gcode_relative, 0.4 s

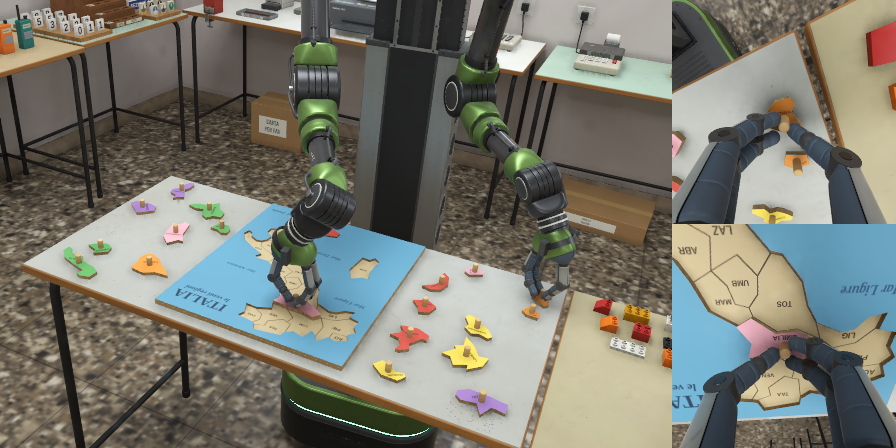R 553 -54 33, -2 4 -100, 4 100 4, 6, tips 0 -13 145, 12 13 147, -12 8 146. L 312 414 28, 0 0 -100, 57 82 0, 6, tips 0 12 146, 12 -12 148, -12 -11 147. Base. Camera 1589 337 828, -83 -25 -49, -33 94 6

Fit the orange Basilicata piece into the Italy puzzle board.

T1 G91 G1 X0.0 Y0.0 Z0.0 A0.0 B0.0 C0.0 S14.4
T1 M100 (thumb) 0.0 -2.5 0.1
T1 M100 (index) 0.0 1.2 0.1
T1 M100 (middle) 0.0 5.0 0.5
T2 G91 G1 X0.0 Y0.0 Z0.0 A0.0 B0.0 C0.0 S0.0
T2 M100 (thumb) 0.0 -1.8 -1.3
T2 M100 (index) 0.0 1.4 -1.3
T2 M100 (middle) 0.0 1.4 -0.9
